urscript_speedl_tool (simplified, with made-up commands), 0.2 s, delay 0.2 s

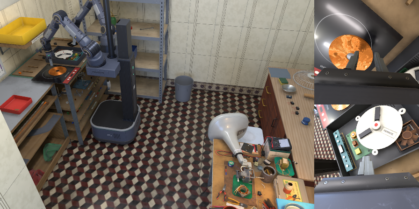R -831 1199 2508, -11 81 -58, -83 25 50, 0. L -961 1228 2164, 0 100 -1, -34 1 94, 41. Base. Camera 1316, 0 62 79, 100 -1 0

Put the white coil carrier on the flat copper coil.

right: speedl(in_tool([0.042, -0.012, 0.076, 0.05, 0.28, -0.48]), a=5)
right: rq_move(254)
left: speedl(in_tool([-0.118, 0.218, -0.003, 0.00, 0.00, 0.00]), a=5)
left: rq_move(161)
set_base([0.000, 0.000, 0.00])
